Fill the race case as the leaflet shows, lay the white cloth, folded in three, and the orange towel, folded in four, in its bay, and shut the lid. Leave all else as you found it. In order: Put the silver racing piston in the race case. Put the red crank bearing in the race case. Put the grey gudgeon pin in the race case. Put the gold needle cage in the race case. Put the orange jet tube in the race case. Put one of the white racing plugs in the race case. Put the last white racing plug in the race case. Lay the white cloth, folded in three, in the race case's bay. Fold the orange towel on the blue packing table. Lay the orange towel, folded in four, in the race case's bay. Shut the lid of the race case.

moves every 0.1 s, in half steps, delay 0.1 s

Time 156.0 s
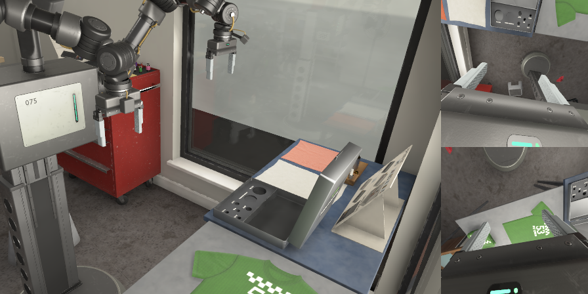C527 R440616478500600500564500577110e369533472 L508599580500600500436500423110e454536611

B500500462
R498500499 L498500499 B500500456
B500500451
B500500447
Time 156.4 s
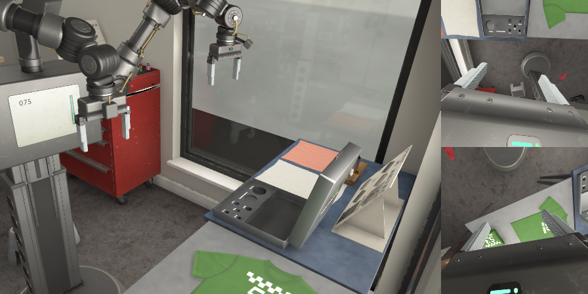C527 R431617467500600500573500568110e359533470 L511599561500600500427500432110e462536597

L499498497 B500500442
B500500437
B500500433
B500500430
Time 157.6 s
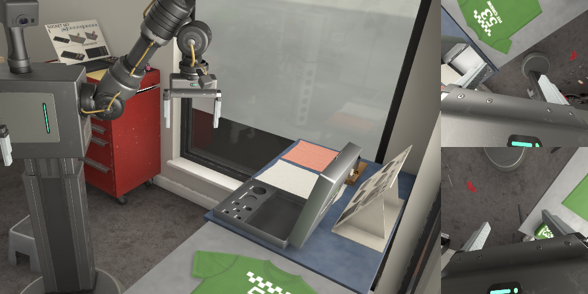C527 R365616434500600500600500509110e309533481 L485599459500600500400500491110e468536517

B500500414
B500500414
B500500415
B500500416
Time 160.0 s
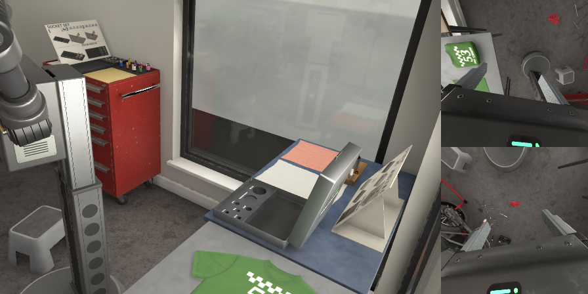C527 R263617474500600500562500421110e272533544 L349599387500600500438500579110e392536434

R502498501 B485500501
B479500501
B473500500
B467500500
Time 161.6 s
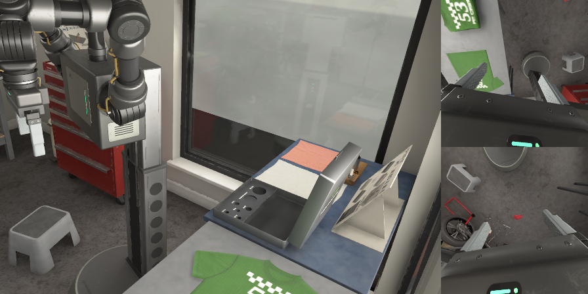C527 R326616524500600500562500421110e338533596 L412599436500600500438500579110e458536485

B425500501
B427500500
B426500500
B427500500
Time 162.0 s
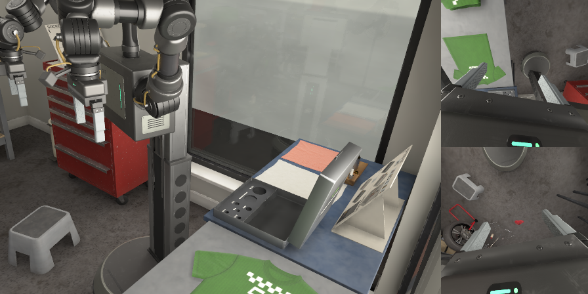C527 R351616543500600500562500421110e363533616 L438599456500600500438500579110e483536505

B429500500
L500500500 B432500500
B436500501
B438500501
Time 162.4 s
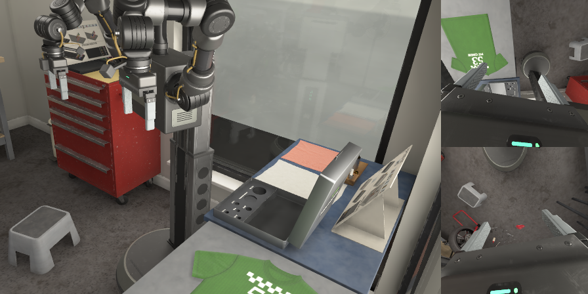C527 R375616562500600500562500422110e387533634 L462599475500600500438500579110e507536524

B442500500
B446500500
B450500500
B456500500
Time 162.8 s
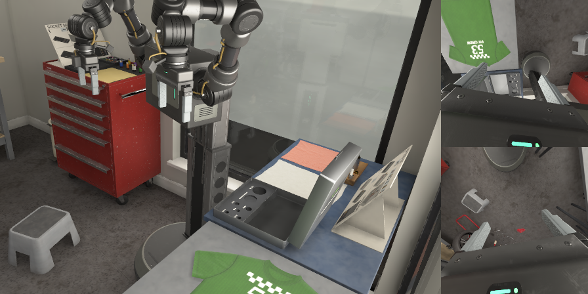C527 R395616577500600500562500422110e405533649 L481599490500600500438500578110e525536539

B461500500
B466500500
B472500500
B478500500
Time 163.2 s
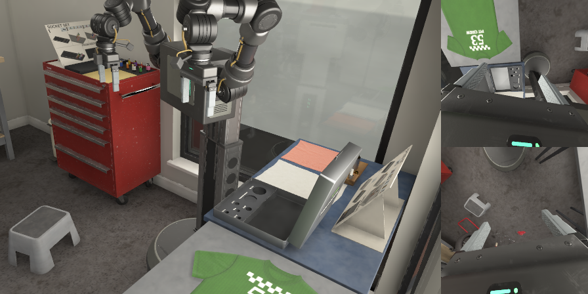C527 R407616587500600500562500422110e417533658 L494599501500600500438500578110e537536548

B484500501
B490500500
B496500501
B499500504
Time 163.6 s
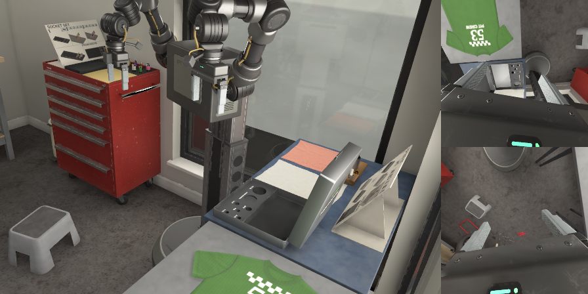C527 R412616591500600500562500422110e421533661 L499599504500600500438500578110e541536551

B500500512
B500500521
B500500529
R506498501 L508500502 B500500537
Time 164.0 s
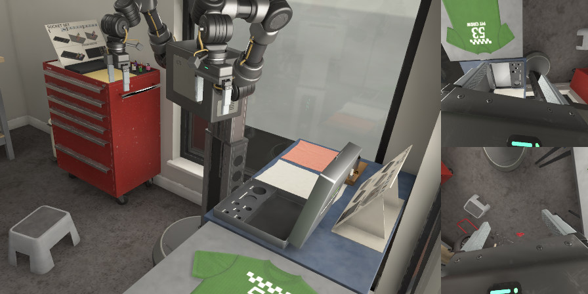C527 R415617587500600500566500424110e421533657 L505599504500600500435500576110e547536554

B500500545
B500500552
R501500498 B500500558
L502498501 B500500564
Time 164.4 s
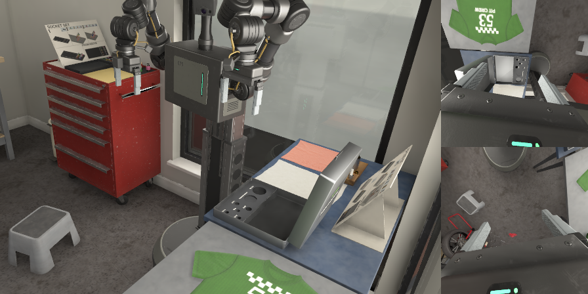C527 R427616576500600500575500434110e424533645 L528599507500600500425500566110e564536562

B500500569
B500500574
B500500577
B500500580
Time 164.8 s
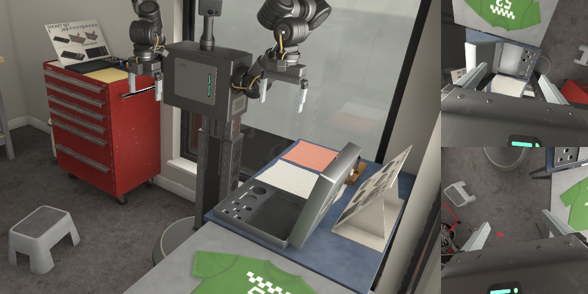C527 R448616563500600500588500452110e430533629 L562599517500600500412500548110e585536579

L499500502 B500500583
B500500583
B500500584
B500500583
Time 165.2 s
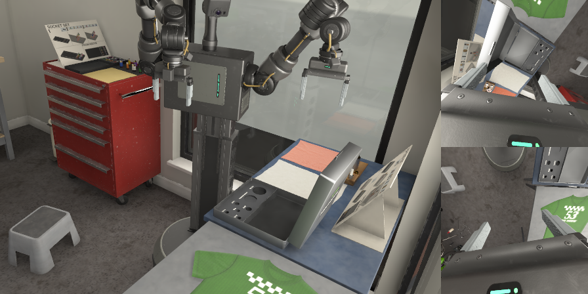C527 R475616554500600500597500475110e441533613 L596599537500600500403500525110e604536603

B500500580
B500500578
B500500575
B500500569
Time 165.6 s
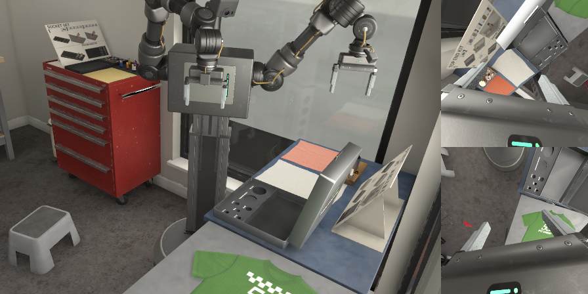C527 R502616551500600500600500499110e455533601 L624599564500600500400500501110e616536629

B500500564
B500500558
B500500552
B500500546
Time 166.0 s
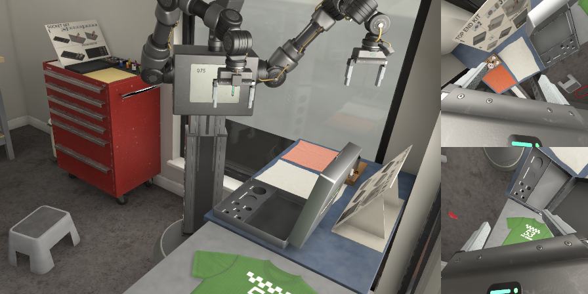C527 R524616554500600500598500517110e467533594 L641599589500600500402500483110e620536651

B500500538
L497500496 B500500530
R496500498 B500500521
B500500512
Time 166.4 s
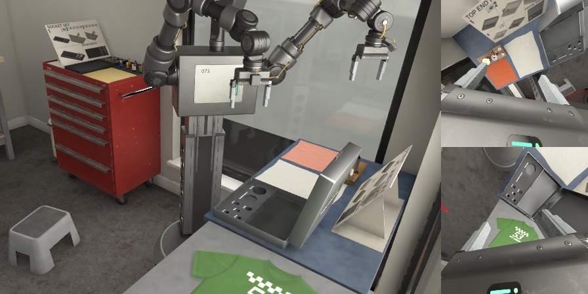C527 R535616557500600500596500528110e474533591 L648599605500600500404500472110e621536662

L497498496
hold
hold
hold
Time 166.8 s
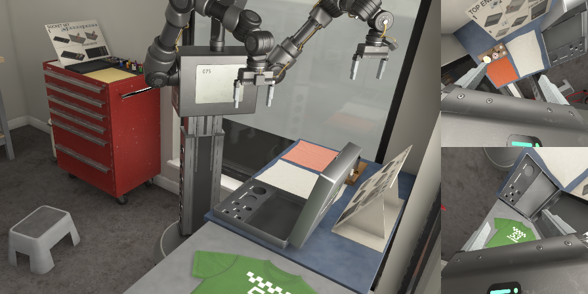C527 R537616557500600500596500529110e475533591 L649599606500600500404500471110e621536663

hold
R497502501500504500460 L502502501500500500465
R487510500500524500460 L503508504
R472520497500548500460 L505520507500502500500e507504513
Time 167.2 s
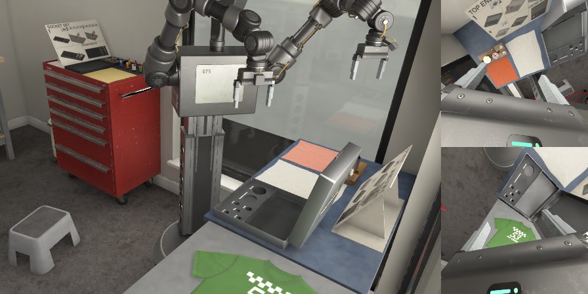C527 R536617557500600500596500527108e474533590 L649599606500600500404500471110e621536663

R462528494500568500460 L512532513500504500500e510506521
R458532494500576500460e459514448 L516542517500504500500e512508524
R457534496500580500462 L520554522500506500500e519514528
R457534496500580500500 L524564523500506500500e530524529
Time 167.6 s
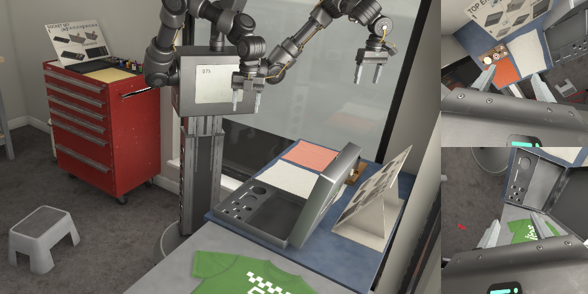C527 R529623557500600500598500480050e466535581 L652606609500600500404500473075e624538668

R455534495500582500500 L527572527500508500500e540534532
R457534496500582500500 L528574530500508500500
R457534496500582500500 L529572531500506500500
R457534496500580500500 L528572530498506499500
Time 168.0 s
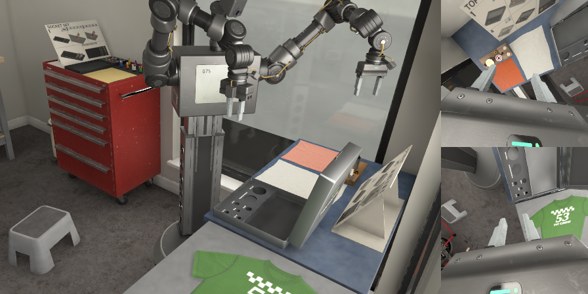C527 R520630556500600500571500430034e458538573 L657621615500600500402500478075e632545673

R455534495500582500500 L527572532500508500500
R456534498500582500500 L526572533500508500500
R456534498500582500500e466518474 L525572535500508500500
R457534496500580500500e467518477 L525572535500506500500
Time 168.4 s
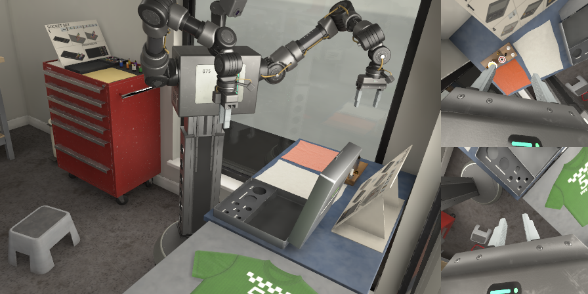C527 R511637555500600500521500402034e450543566 L663636621499600500401499483075e640554679

R457534496500580500500e467520477 L525572535501506498500
R455534495502582501500e468522475 L525570535501508498500
R454534494502582501500e467522477 L524570537500508500500
R455534495500582500500 L523570539500508500500
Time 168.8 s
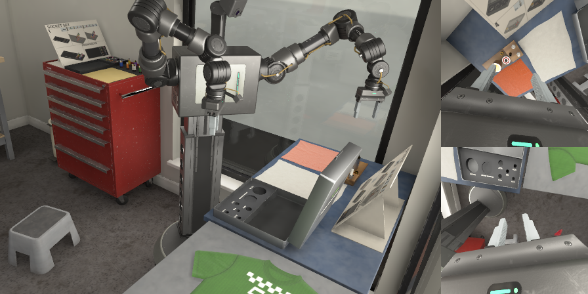C527 R502644554500600500465500406034e443547561 L668651628500600500401500489075e646563684

R457534496500582500500 L522572540498506499500
R458534499500580500500 L522570540499506497500
R456534498499582502500e470522485 L521570542501508498500
R457534496499580502500e471520485 L521566542501508498500
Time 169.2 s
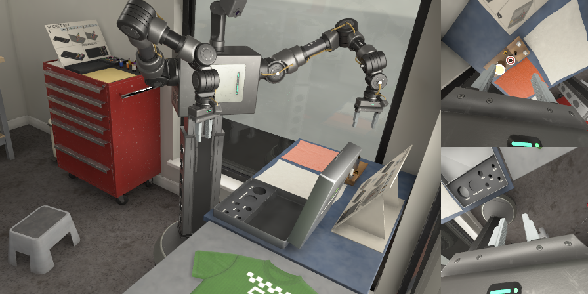C527 R493651553500600500420500440034e436552557 L673665637500600499400500493075e649573690

R456534493500582500500e469520486 L520568544500508500500
R455534495500582500500e467522485 L522566545500506500500
R454536497500582500500e466524487 L520568548500506500500
R455534495500582500500 L518566549500508500500
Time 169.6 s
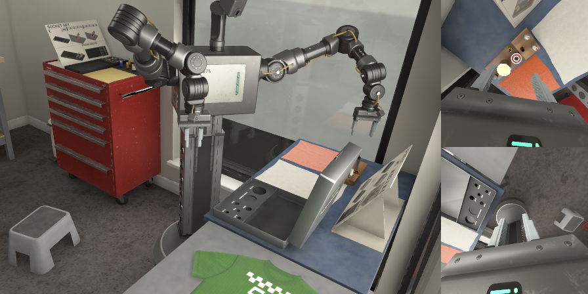C527 R485658552500600500400500494034e430557554 L677679645500600500400500499075e651580694

R457534496500582500500e459540479 L518564552501508498500
R457534496500582500500e455548477 L517560554501508498500
R457536496500580500500e459542484 L515556550500506500500
R455534495500580500500e461536489 L513554545500506500500
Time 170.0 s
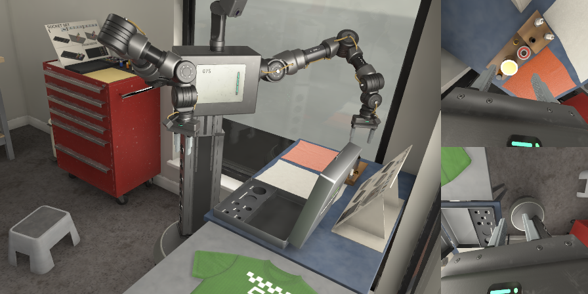C527 R476665552500600500413500550034e421565550 L681692656500600500400500504075e652585696

R457534496500580500500e457546487 L510548532
R457532496500580500500e458548490 L507542522
R462530496500568500500 L502532510
R471522496500554500500 L501522503
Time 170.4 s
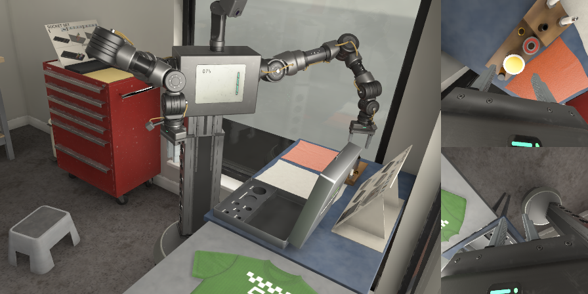C527 R467672551500600500453500588034e412574549 L683702662500600500400500506075e653589696

R483512498500532500500 L500512500
hold
hold
L500500500500502500500
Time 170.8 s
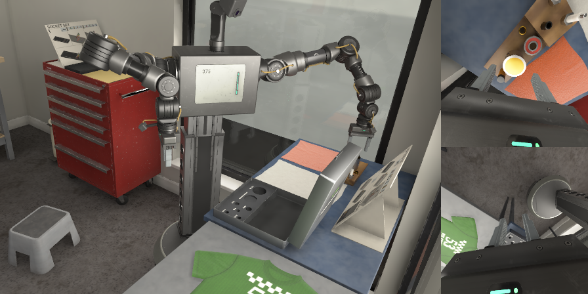C527 R464674550500600500471500596034e410575549 L683704662500600500400500506075e654590696

R500500500
hold
L499506502
L499520502
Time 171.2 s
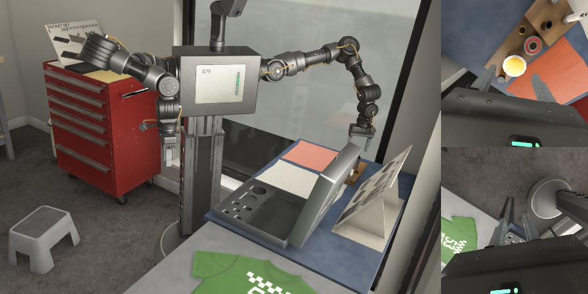C527 R464674550500600500471500596034e410575549 L683704662500600500400500507075e654591696

L499532502
L501540503
L499544502
L499544502
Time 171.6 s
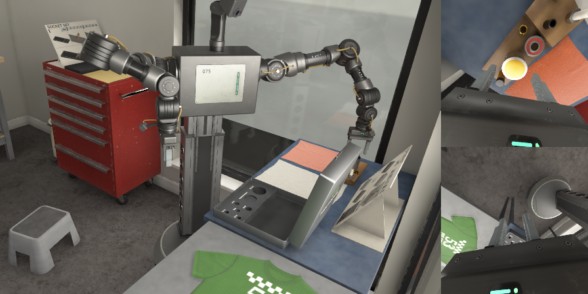C527 R464674550500600500470500596034e410575549 L683711663500600500400500507075e656596695

L500538500
L500532500
L500522500
hold
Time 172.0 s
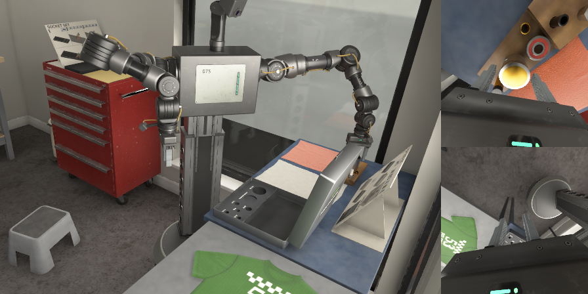C527 R464674550500600500470500596034e410575549 L683719663500600500400500507075e657602694

hold
hold
L500498500500500500473
hold
L500500500
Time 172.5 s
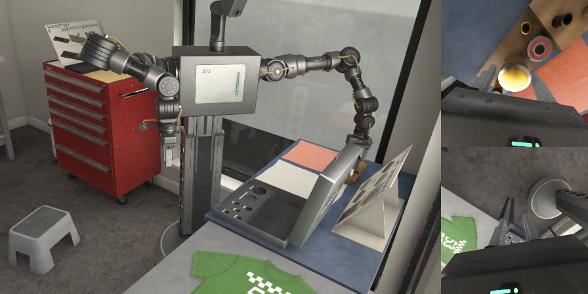C527 R464674550500600500470500596034e410575549 L683719663500600500400500507067e657602694

hold
hold
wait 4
Le499506506
hold
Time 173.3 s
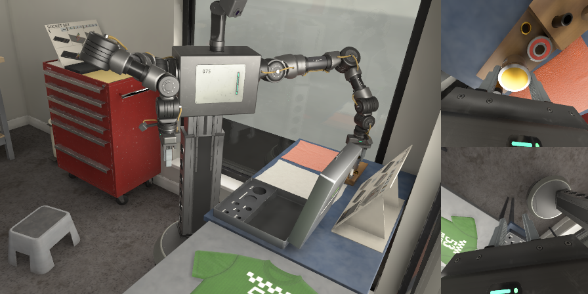C527 R464674550500600500470500596034e410575549 L683719663500600500400500507058e657602694

Le497512514
hold
Le497516514
hold
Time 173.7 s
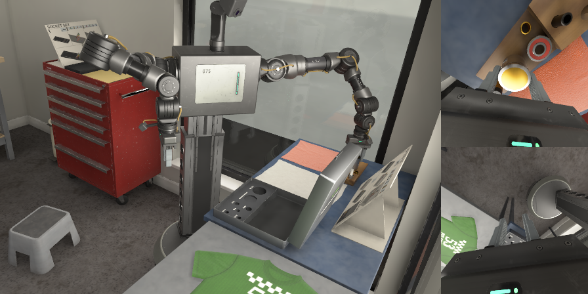C527 R464674550500600500470500596034e410575548 L683719663500600500400500507058e656604697

L500498500e497512510
L500484500e495500513
L500464500
L500438500
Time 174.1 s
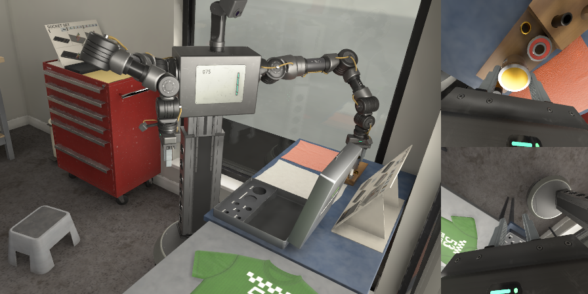C527 R464674550500600500470500596034e410575549 L683717663500600500400500507058e655604699

L496418498
L487406491500502500500
L472406479500508500500
L448432460500516500500
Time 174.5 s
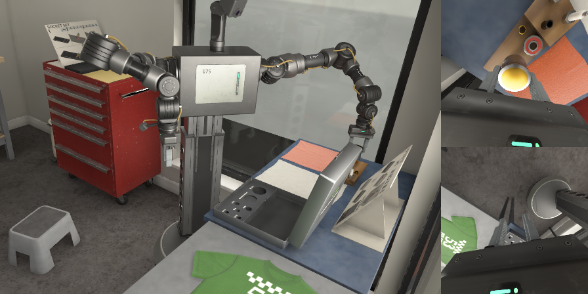C527 R464674550500600500470500596034e410575549 L681701662500600500400500508058e652596704

L430458444500522500500
L415486434500524500500
L412502430499526502500
L407510428499528502500
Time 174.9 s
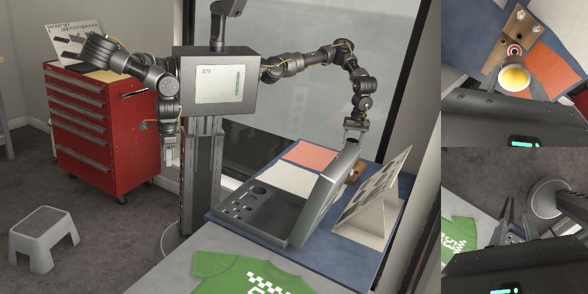C527 R464674550500600500470500596034e410575549 L667694650501600500403501523058e653597702

L410512430499526502500
L407512428500526500500
L411510432502526501500
L435508451500520500500
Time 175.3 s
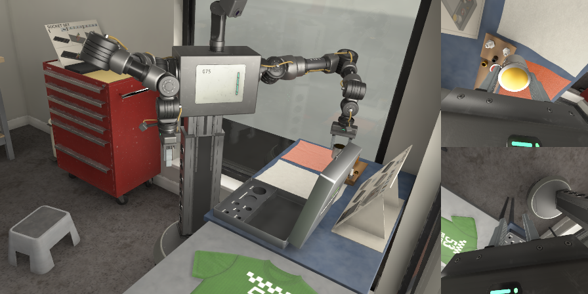C527 R464674550500600500470500596034e410575549 L648696636500600500409500541058e658612690

L463506472499510502500e507536468
L480502486499506502500e505514482
Re500498500 L485500490e504498479
Re499498502 L484500487500504500500e505492478
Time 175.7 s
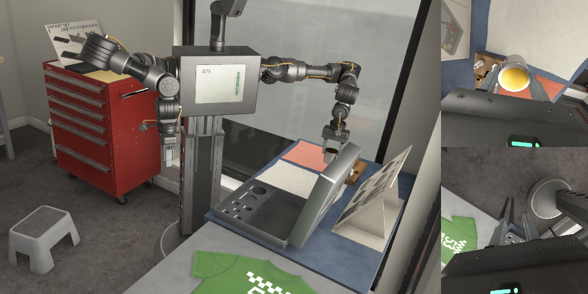C527 R464674550500600500470500596034e410575548 L640697630500600500413500548058e659617685

L483498485500504500500e506492476
L481496484501506498500e505496473
L482498486501506498500e504500475
L483502489500506500500e504502479
